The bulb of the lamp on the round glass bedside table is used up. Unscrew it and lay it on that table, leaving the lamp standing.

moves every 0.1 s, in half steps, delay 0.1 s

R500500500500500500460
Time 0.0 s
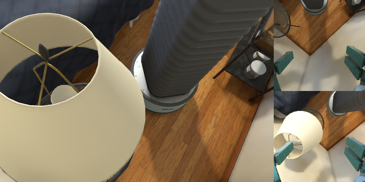C566 R515535324500600500598500520120e512484384 L650563298500600500598500520120e653516357

R507510499496500498460
R519528495489498493460
R529546492483496488462
R540560489478494485500
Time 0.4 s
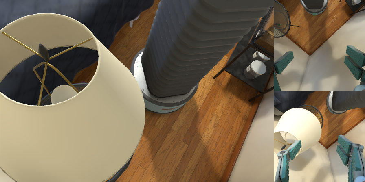C566 R518540323503600495598498521079e510485385 L650563298500600500598500520120e653516357

R552576484471492480500
R563588480466490476500
R569588478464490475500
R568578479468490477500
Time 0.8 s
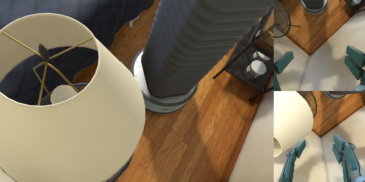C566 R529557319518595474595490528070e497495389 L650563298500600500598500520120e653516357

R565570479470492478500
R559560481474492480500
R557556482475492482500
R551550487476494486500
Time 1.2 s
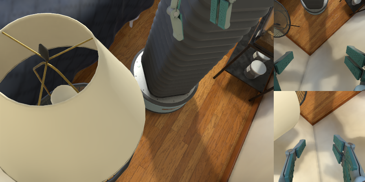C566 R542573315533584457591483537070e486517386 L650563298500600500598500520120e653516357

R550548488476496486500
R544546488476498486500e491612492
R540544489476498486500e496590498 Le501498502
R534540491477498487500
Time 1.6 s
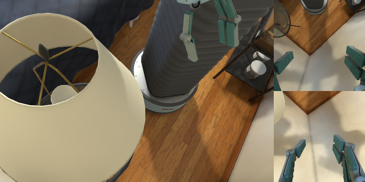C566 R552583312543571444588481543070e482540383 L650563298500600500598500520120e653517357

R529538495476500489500
R526538497476504489500
R516534498475506492500
R509530498478506495500
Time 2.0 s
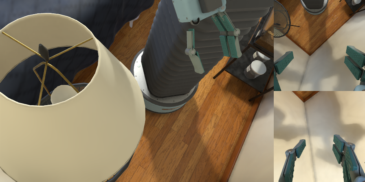C566 R558591310548556432587481545070e483559386 L650563298500600500598500520120e653516357

R502524499481506495500
R497518500485508497500
R496512501492506499500
R498504501
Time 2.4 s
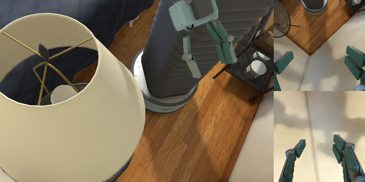C566 R558596310546545423589484543070e487572394 L650563298500600500598500520120e653516357

hold
R500500500500500500500
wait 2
R501502502 L501502502
R501510502e501514502 L501510502e500508500
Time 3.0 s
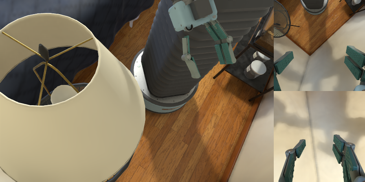C566 R558596310545544423589485543070e487573395 L650563298500600500598500520120e653516357

R500520500e499522498 L500520500e500524500
R500532500e499532498 L500532500e500536500
R500540500e501544502 L500538500e498536501
R500548500e507556505 L500548500e500540500
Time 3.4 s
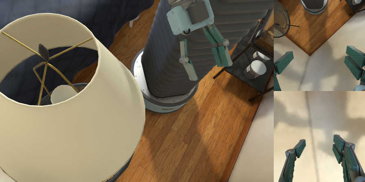C566 R558601310545544423589485543070e487578395 L650567298500600500598500520120e653520357

R500548500e505554503 L500548503e500544500
R500542500e499544498 L500542503e500544500
R500540500e499542498 L501542502e500544500
R501542502e500544500 L501542502e500544500
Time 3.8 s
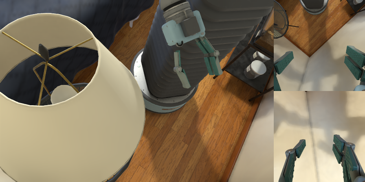C566 R558612310545544422589485543070e488589396 L650578298500600501598500520120e653529357

R501542502e500544500 L501542502e500542500
R500542500e499544498 L501542502e500544500
R500544500e501546502 L501546502e500546500
R500544500e501546502 L498546501e500544500
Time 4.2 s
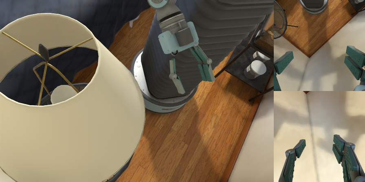C566 R558621310545544422589485543070e488599396 L650587298500600501598500520120e653539357

R500544500e500544500 L498544501e500544500
R500544500e500546500 L501544502e500544500
R500546500e501546502 L501546502e500546500
R500542500e500544500 L501544502e500544500
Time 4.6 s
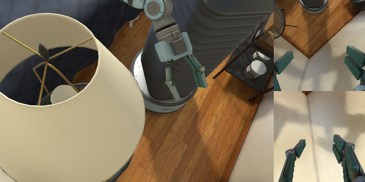C566 R558631310545544423589485543070e488609396 L650597298500600501598500520120e653549357

R501540502e500542500 L500542500e500542500
R501542502e501542502 L500542500e500542500
R500540500e500540500 L500540503e500540500
R500536500e495532497 L500534503e500538503
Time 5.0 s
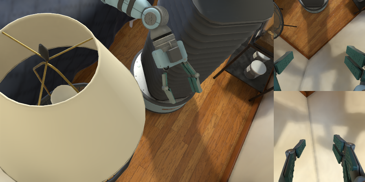C566 R558641310545544423589485543070e488619396 L650607298500600500598500520120e653559357

R500526500e492520493 L500524500e500536500
R500514500e496510495 L500514500e500522500
L501506502
hold
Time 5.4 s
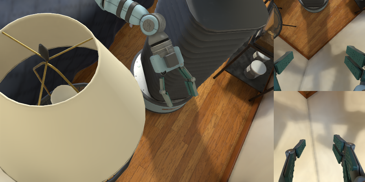C566 R558646310545544423589485543070e487624394 L650613298500600500598500520120e653566357

R500500503
hold
hold
R492504496496504501500
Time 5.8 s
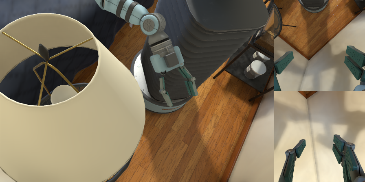C566 R558646310545544423589485543070e487623395 L650612298500600500598500520120e653566357

R483508495490508503500
R476512496487512506500
R471516495484516505500
R462518494481520505500
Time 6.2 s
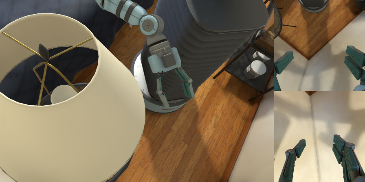C566 R555648309540540418591489539070e487625397 L650613298500600500598500520120e653566357

R458518495479522506500
R455516495479522509500
R453514496479522509500
R451510496476524509500
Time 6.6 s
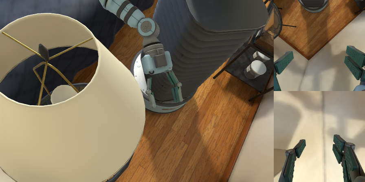C566 R546651308526529408596498526070e491633406 L650613298500600500598500520120e653566357

R451508496476524509500
R451506496477524510500
R448502496477524510500
R448498496477524510500
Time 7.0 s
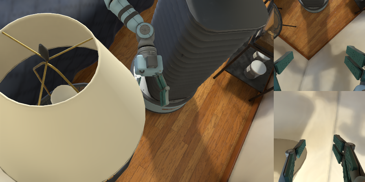C566 R536653307508514401599508509070e498640414 L650613298500600500598500520120e653566357

R448496496476524512500
R445494495474526513500
R444492494474528513500
R439488495472528512500
